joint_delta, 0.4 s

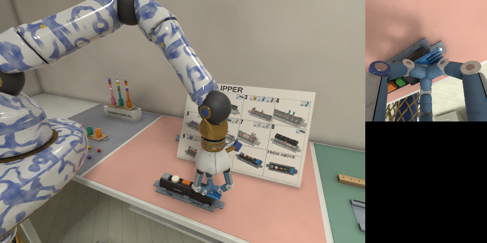R joints 33 62 -43 100 60 44 43, 263 -426 44, 0 -1 -100, -88 -48 0, 0, tips 0 -7 129, 6 3 129, -6 3 129. Torso joints 580. Base. Camera -145 -545 467, 81 40 -44, 43 -90 -2

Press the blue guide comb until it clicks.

R482460469517467529514552t500471504i521513504m479513504 B500500500
